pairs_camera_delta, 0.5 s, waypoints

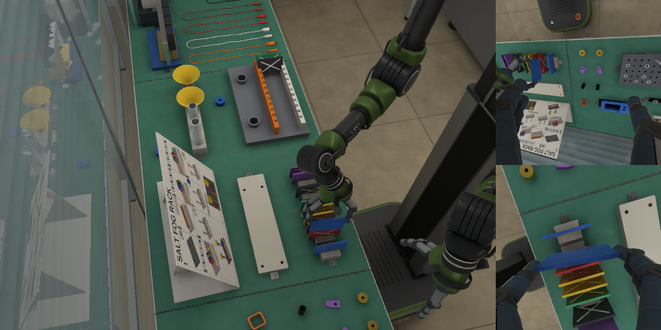R 231 153 1298, -5 73 68, -100 -2 -5, 101, tips 0 -58 145, 12 53 148, -12 69 147. L 357 237 959, -18 35 92, 5 93 -35, 126, tips 0 75 145, 12 -74 147, -12 -74 147. Base. Camera 1299, 0 -56 -83

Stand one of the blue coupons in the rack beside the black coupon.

R: position x=-71 y=-125 z=+49 rotation rx=-0.4 ry=+28.8 rz=+24.2 grip=-15 thumb thumb_x=+0 thumb_y=+17 thumb_z=+1 index index_x=+0 index_y=-25 index_z=-1 middle middle_x=+0 middle_y=+0 middle_z=+0 | L: position x=-1 y=+0 z=+0 rotation rx=-0.1 ry=+0.0 rz=+0.0 | base forward=+0 left=+0 turn_left=+0.0
